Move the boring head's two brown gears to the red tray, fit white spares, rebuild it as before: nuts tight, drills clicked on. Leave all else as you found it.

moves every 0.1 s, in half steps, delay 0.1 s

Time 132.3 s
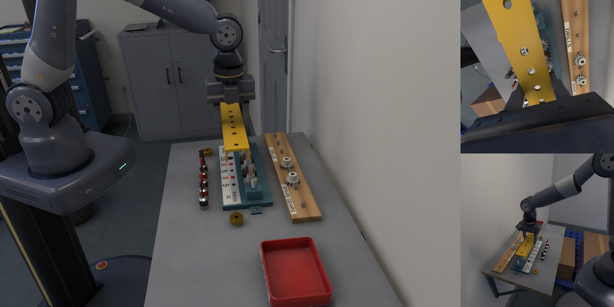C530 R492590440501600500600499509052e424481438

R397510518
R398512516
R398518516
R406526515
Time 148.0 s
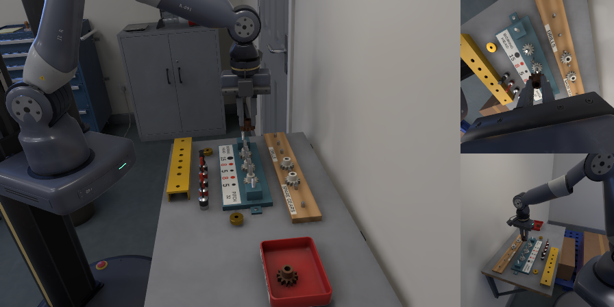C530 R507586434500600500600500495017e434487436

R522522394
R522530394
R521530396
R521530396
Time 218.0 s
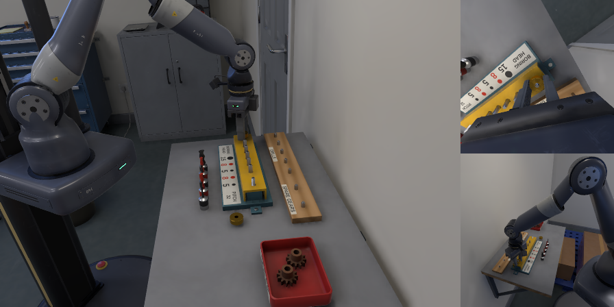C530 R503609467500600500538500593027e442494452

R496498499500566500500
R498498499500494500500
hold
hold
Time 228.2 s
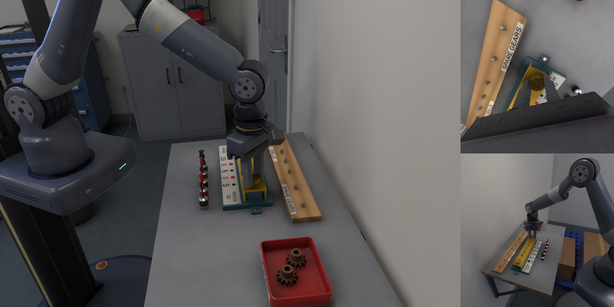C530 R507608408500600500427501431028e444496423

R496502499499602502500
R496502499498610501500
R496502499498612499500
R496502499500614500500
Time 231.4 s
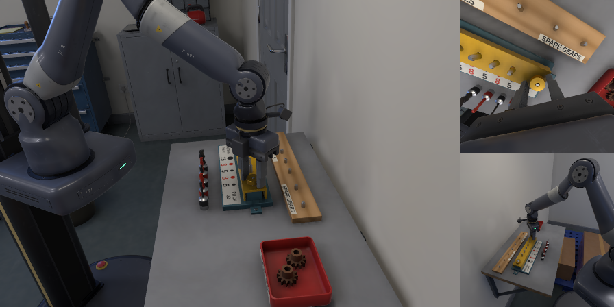C530 R507608408500600500585500447038e444496423

R498498499502386501500
R498500499502388501500
R498500499500388500500
R498498499500386500500
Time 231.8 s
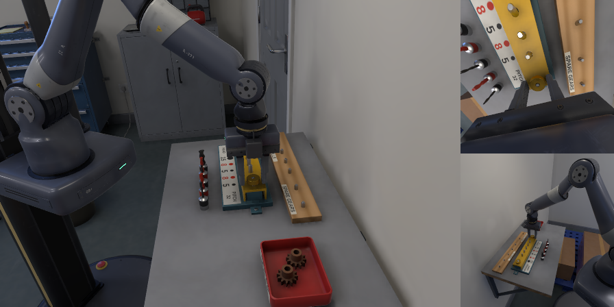C530 R507608408500600500596500529038e444496423

R498498499502388501500
R496498499502386501500
R498498499500386500500
R498498499501388498500
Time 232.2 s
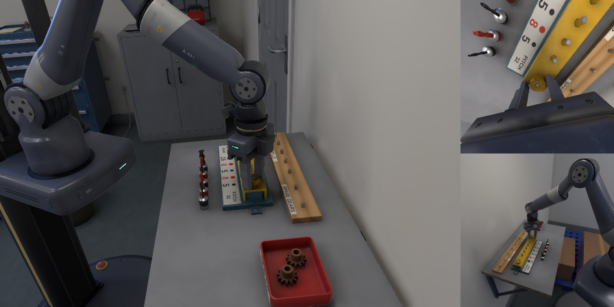C530 R507608408500600500541500591038e444496423

R498500499502388501500
R498498499502386501500
R498498499500386500500
R498498499500388500500
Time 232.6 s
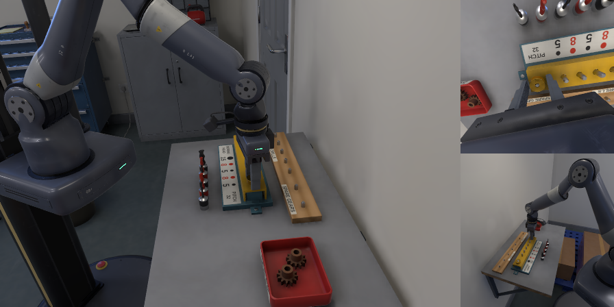C530 R507608408500600500459500591038e444496423

R498500499500388500500
R498500499500388500500
R496498499500388500500
R498498501502386501500
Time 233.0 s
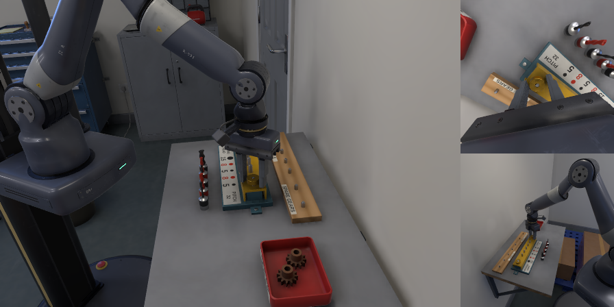C530 R507608408500600500404500530038e444496423

R498498499502388501500
R498498499500388500500
R498498499501392498500
R498498499501406498500
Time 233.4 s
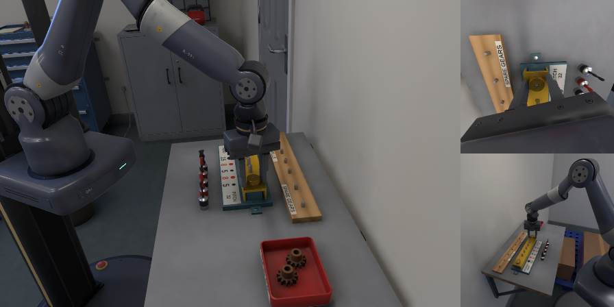C530 R507608408500600500415500448038e444496423

R498498499500428500500
R498498499500458500500
R498500499500486500500
hold
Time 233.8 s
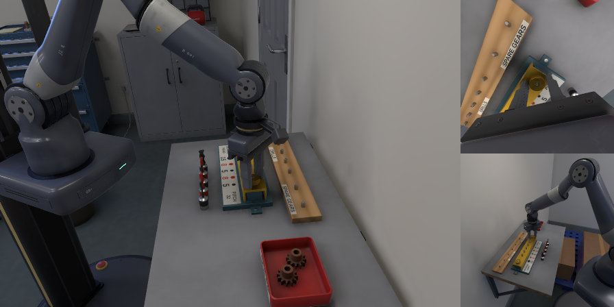C530 R507608408500600500445500416038e444496423

hold
R498498499500528500462
R498498499500560500500
R498498499500588500500
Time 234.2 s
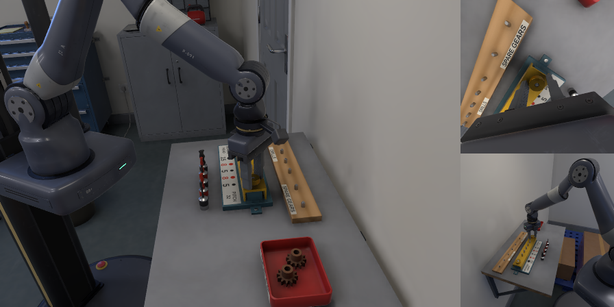C530 R507608408500600500434500425030e444496423

R496498499500602500500
R496498499500610500500
R496498499498614499500
R496500499498614499500
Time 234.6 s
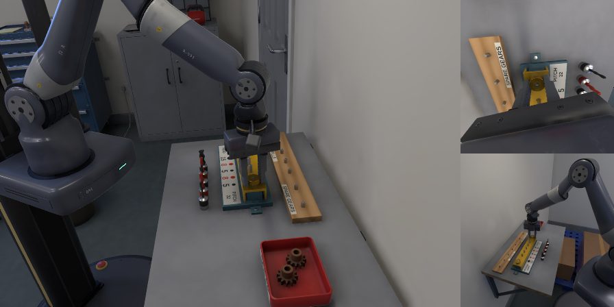C530 R507608408500600500400500492029e444496423

R496500499500612500500
R496500499500612500500
R496500499498612499500
R496500499498614499500
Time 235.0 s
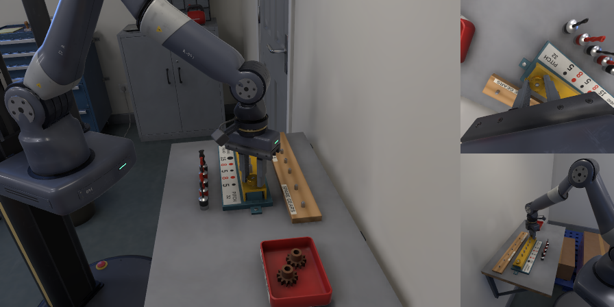C530 R508608408500600500428500569028e444496423

R496500499498612499500
R496500499500612500500
R496500499500612500500
R496500499498614499500
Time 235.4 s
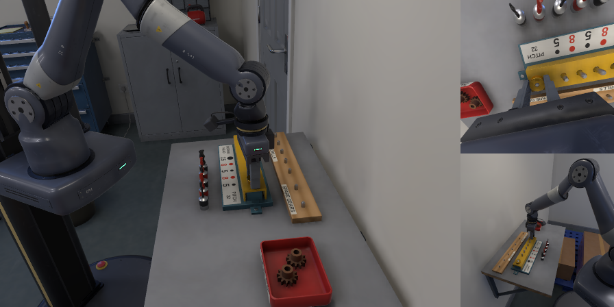C530 R508608408500600500504500600028e444496423

R496500499498614499500
R496500501499612502500
R496500501499614502500
R496500501500614500500
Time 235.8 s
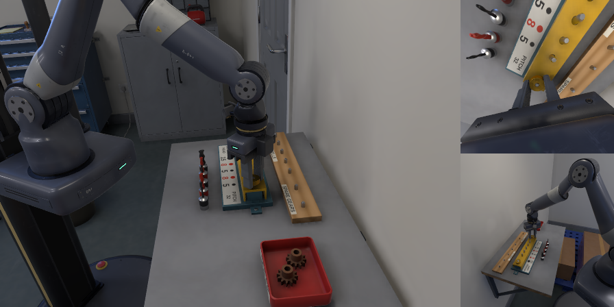C530 R508608408500600500578500562028e444496423

R496500501500612500500
R496500501499612502500
R496500501499612502500
R496500501499612502500
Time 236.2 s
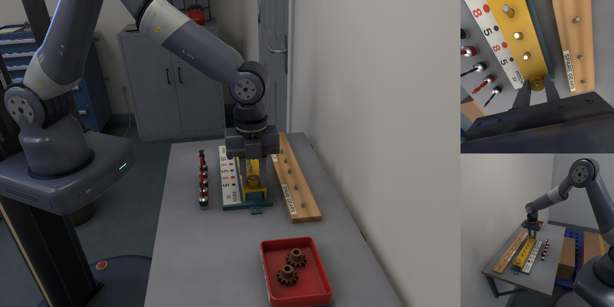C530 R507608408501600500599500484028e444496423

R496500501499614502500
R496500501499612502500
R496500499500610500500
R496500499500594500500
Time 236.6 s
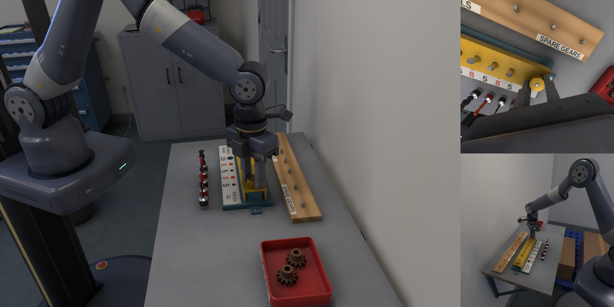C530 R507608408500600500553500415028e444496423

R496500499499568502510
R496500499500512500509
R496500499500458500500
R498498499500418500500
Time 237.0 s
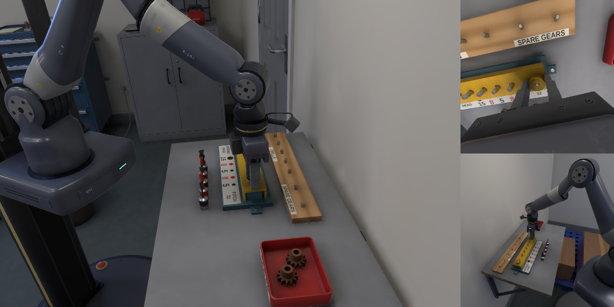C530 R507609408500600500526500403037e444496423

R499498502500396500500
R500498500500388500500
R498498499500388500500
R498498499502388501500
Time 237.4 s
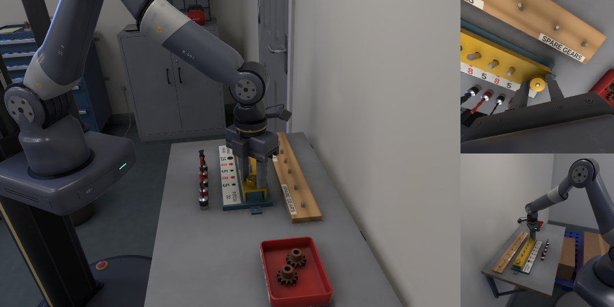C530 R507609408500600500585500448037e444496423

R498498499502386501500
R498498499500386500500
R498498499500386500500
R498498499502388501500
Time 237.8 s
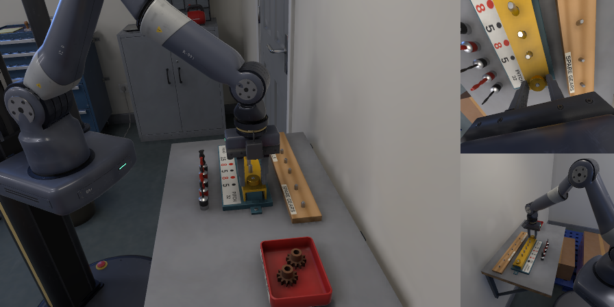C530 R507609408500600500595500530037e444496423

R498498499502386501500
R498498499500388500500
R498498499500388500500
R498500499502388501500
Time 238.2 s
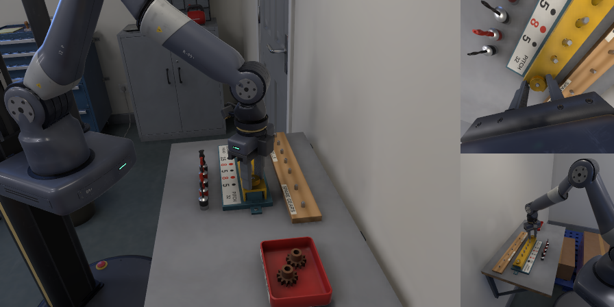C530 R507608408500600500541500591037e444496423

R498500499502386501500
R496498499501388498500
R496498501501386498500
R498498501500386500500
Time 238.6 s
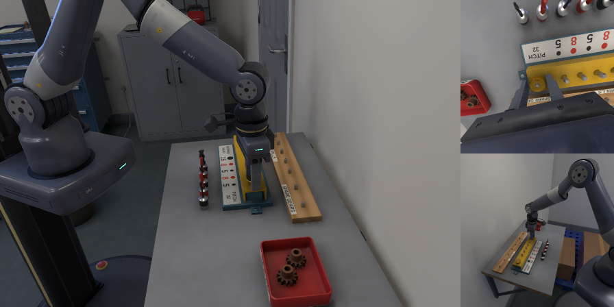C530 R507609408500600500459500591037e444496423

R500498500500386500500
R498498499500388500500
R496500499500388500500
R498500499500386500500
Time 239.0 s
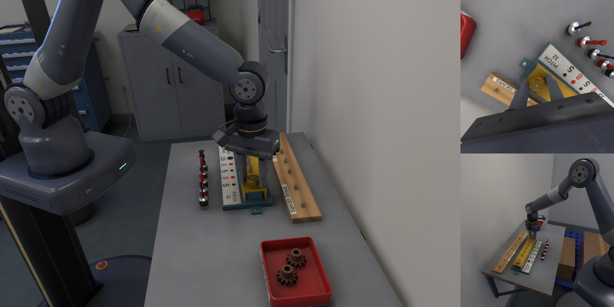C530 R507609408500600500404500529037e444496423

R498498499500388500500
R498498499502386501500
R498498499502390501500
R498498499500404500500
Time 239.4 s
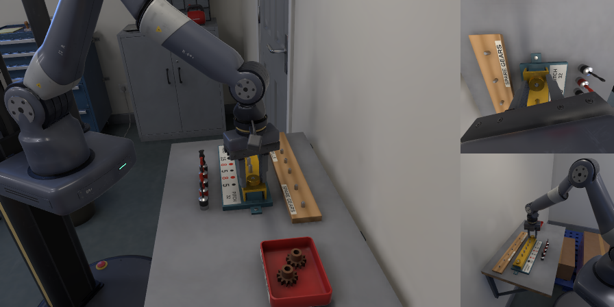C530 R507609408500600500415500447037e444496423

R498498499500428500500
R498498499500458500500
hold
hold
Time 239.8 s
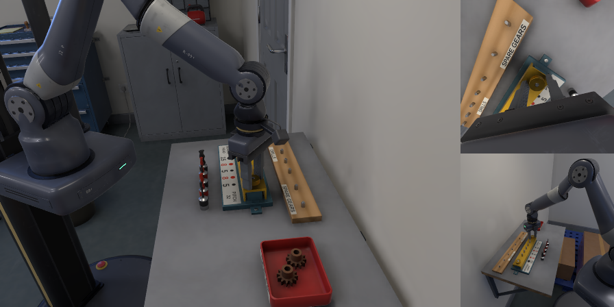C530 R507609408500600500446500416037e444496423

hold
R498500499500528500462
R498500499500560500500
R498498499500586500500
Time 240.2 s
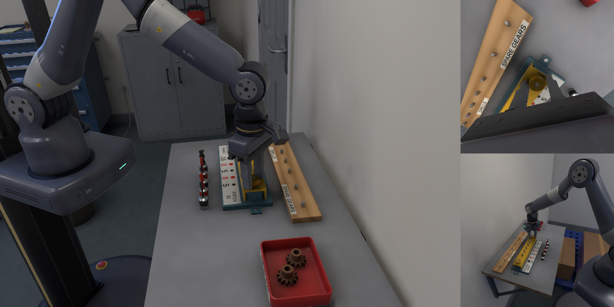C530 R507609408500600500434500425033e444496423

R496498499498602499500
R496498499498612499500
R496498499498612499500
R496498499500614500500
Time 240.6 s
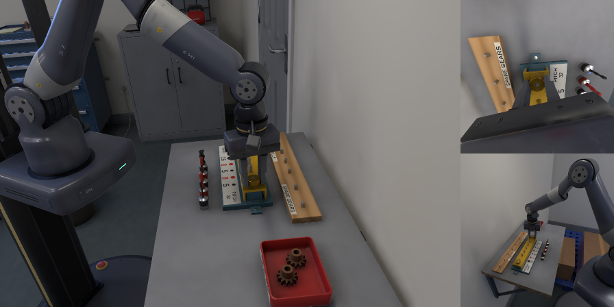C530 R507609408500600500400500491029e444496423

R496498499500614500500
R496498499498614499500
R496498499498612499500
R496498499500612500500
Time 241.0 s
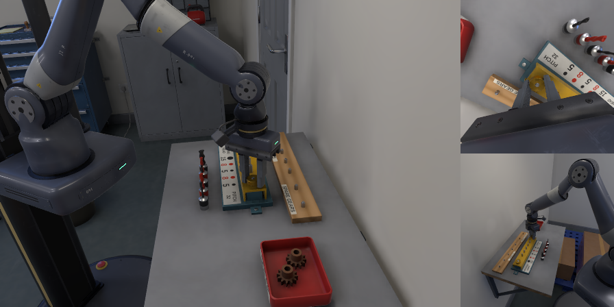C530 R508609408500600500428500569029e444496423

R496498499500614500500
R496498499498612499500
R496498499498614499500
R496498499498612499500
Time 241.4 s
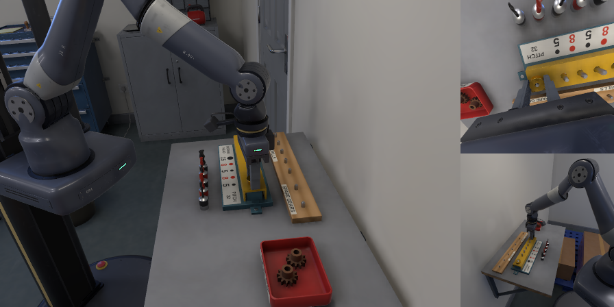C530 R508609408500600500505500600029e444496423

R496498499498612499500
R496498501500612500500
R496498501499612502500
R496498501499612502500
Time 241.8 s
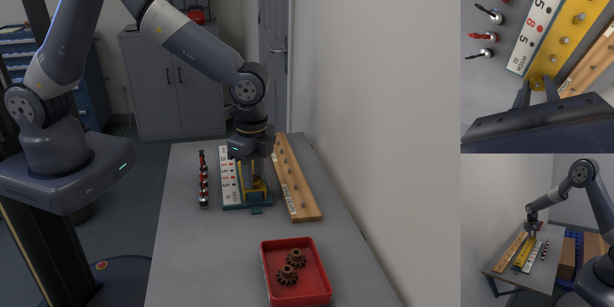C530 R508609408501600500577499563029e444496423

R496498501500614500500
R496498501498614501500
R496498501499612502500
R496498501500612500500
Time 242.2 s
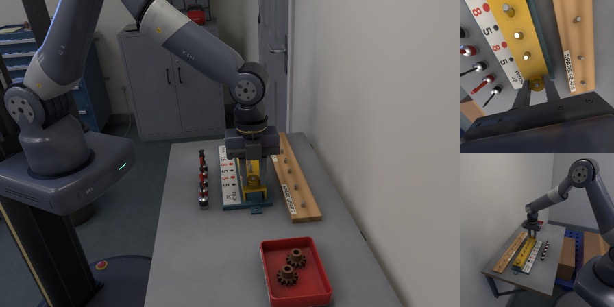C530 R507609408500600500599500483029e444496423

R496498501500612500500
R496498501500614500500
R496498501500610500500
R496498501500596500500
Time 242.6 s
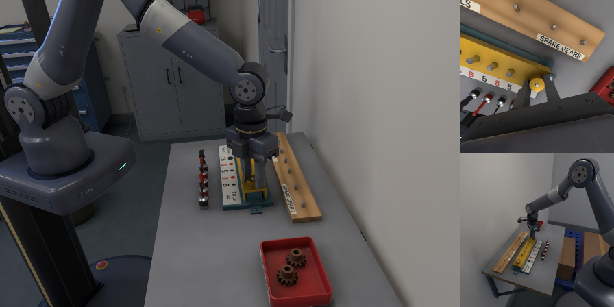C530 R507609408500600500553500415029e444496423

R496498499500568500510
R496498499500514500509
R498498499500458500500
R500498500500416500500
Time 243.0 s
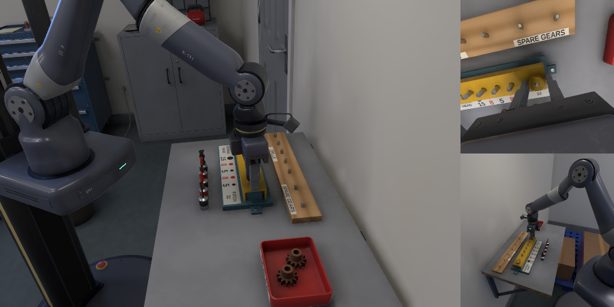C530 R507609408500600500525500403038e444496423

R498498499500396500500
R498500499500388500500
R498500499500388500500
R498498501500386500500
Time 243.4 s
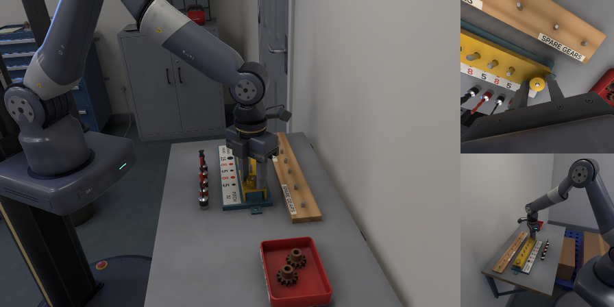C530 R507609408500600500586500448038e444496423

R498498501502388501500
R498498499502388501500
R499498498500386500500
R498498499500388500500
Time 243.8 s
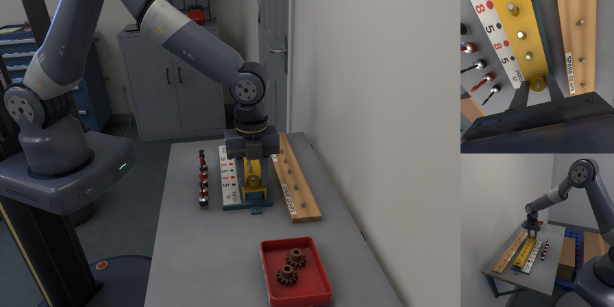C530 R507609408500600500596500530038e444496423

R498498501502386501500
R498500499502388501500
R498500499500386500500
R498498499500386500500
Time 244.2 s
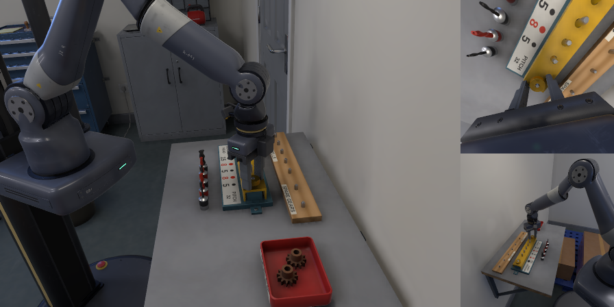C530 R507609408500600500541500591038e444496423

R498498499500388500500
R498498499502388501500
R498498499502388501500
R498498499500386500500
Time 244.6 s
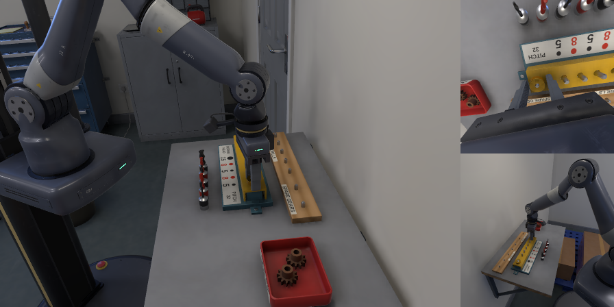C530 R507609408500600500459500591038e444496423

R498498499501386498500
R498498499502388501500
R496498499500388500500
R498500499500386500500
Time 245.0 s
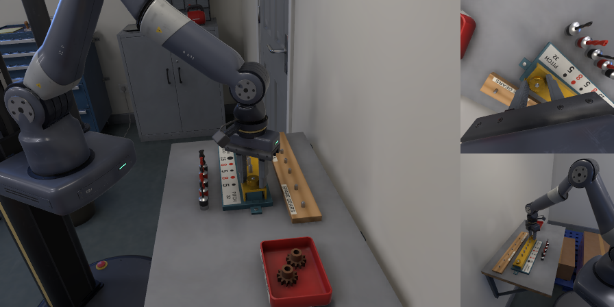C530 R507609408500600500404500529038e444496423

R498498499500386500500
R498498499502386501500
R498498501502392501500
R498500499500406500500
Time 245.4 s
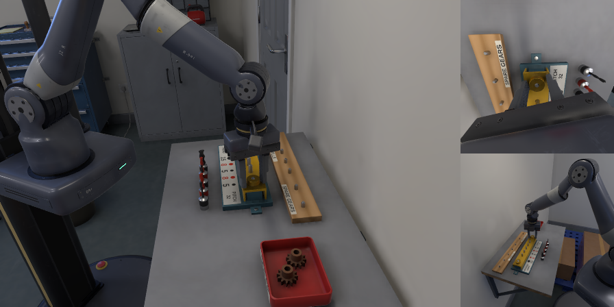C530 R507609408500600500415500448038e444496423

R498500499501426498500
R498498499501460498500
R498498499500486500500
hold
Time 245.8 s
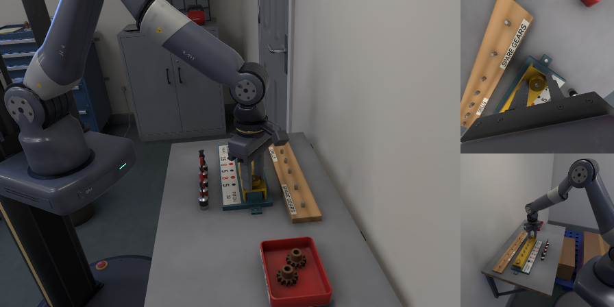C530 R507609408500600500446500416038e444496423

hold
R496498499500530500462
R496498499500560500500
R498498499500586500500
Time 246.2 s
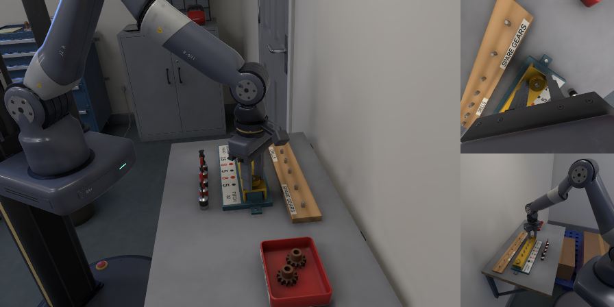C530 R507609408500600500434500424031e444496423

R499498498498604499500
R496498499498612499500
R496498499498614499500
R496498499498614499500
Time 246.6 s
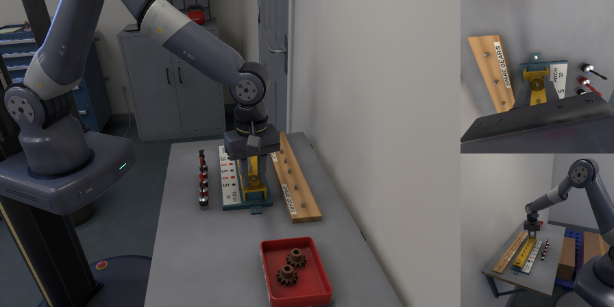C530 R507609408500600500400500491027e444496423

R496498499498614499500
R496498499498614499500
R496498499498614499500
R494498498498612499500
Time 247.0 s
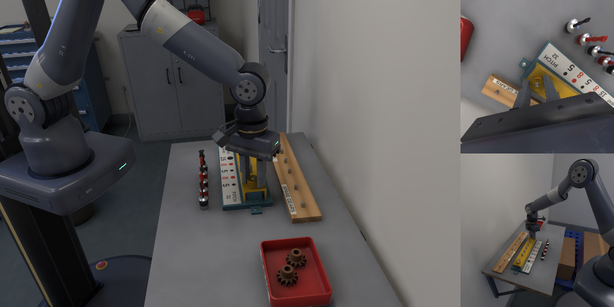C530 R508609408500600500427500569027e444496423

R494498498498614499500
R494498498498614499500
R494498498498612501500
R494498498499612502500
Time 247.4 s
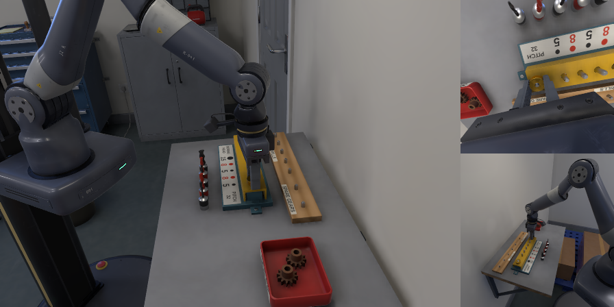C530 R508609408501600500504500600027e444496423

R494498500499612502500
R494498500499614502500
R494498500499612502500
R496498501499612502500
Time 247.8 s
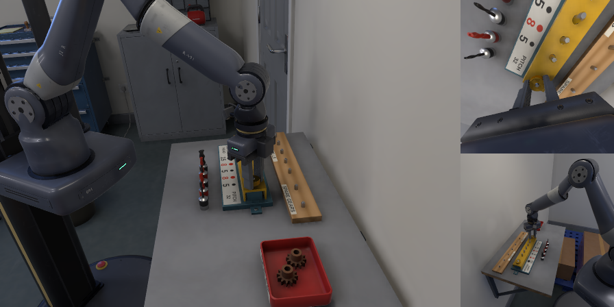C530 R508609408501600500577499563027e444496423

R496498501499614502500
R496498501499612502500
R496498501499614502500
R496498501499616502500
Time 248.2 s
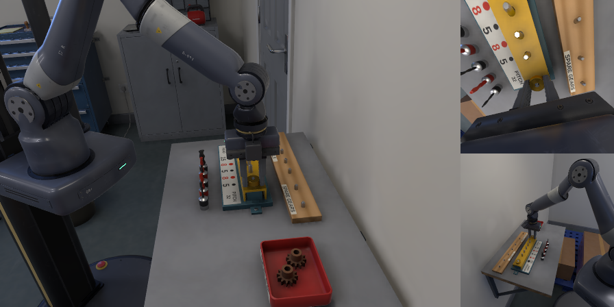C530 R507609408501600500599499484027e444496423

R496498501499614502500
R498498501499612502500
R498498501499610502500
R498498501500596500500
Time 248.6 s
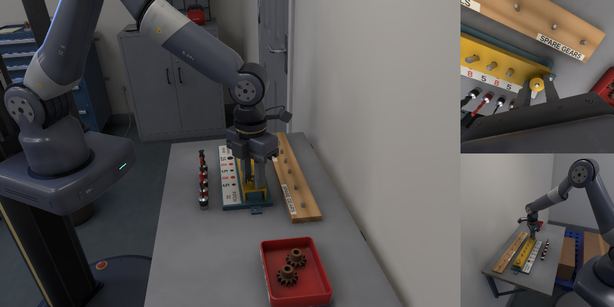C530 R507609408500600500554500416027e444496423

R498498501500570500510
R498498499500512500500
R498498499500458500500
R498500499500418500500
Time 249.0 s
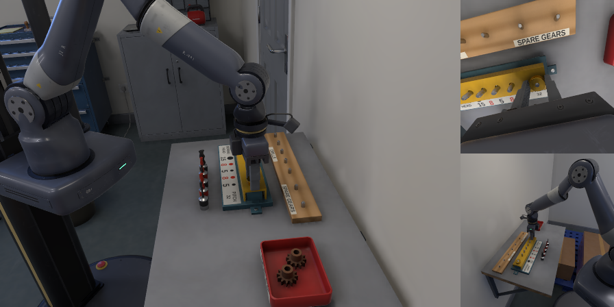C530 R507609408500600500526500403037e444496423

R498500499500396500500
R498498499500388500500
R498498499502386501500
R498498499502386501500
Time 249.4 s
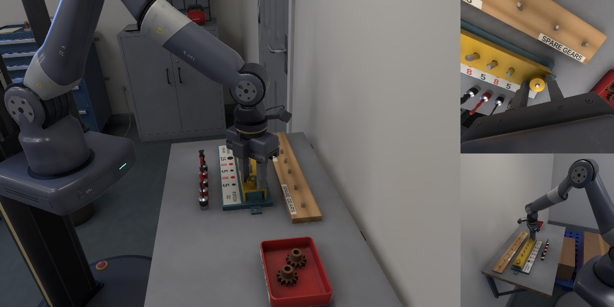C530 R507609408500600500585500448037e444496423

R496498499500386500500
R496498499500388500500
R498498499502388501500
R498500499502388501500
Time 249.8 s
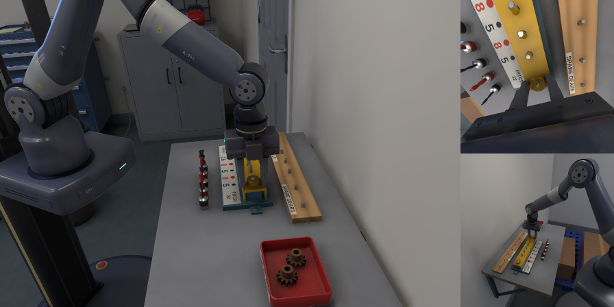C530 R507609408500600500595500531037e444496423

R498500499500388500500
R498498499500388500500
R498498501502386501500
R498498499502386501500
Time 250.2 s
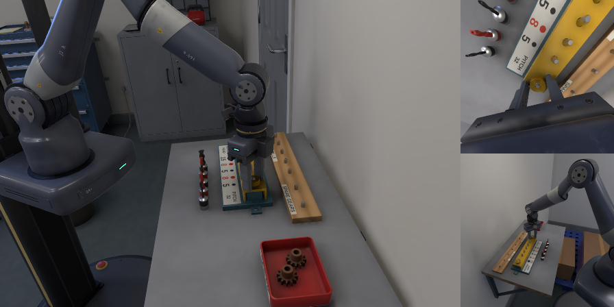C530 R507609408500600500541500591037e444496423

R498498499500386500500
R498498499501386498500
R498498499502388501500
R498498499500388500500
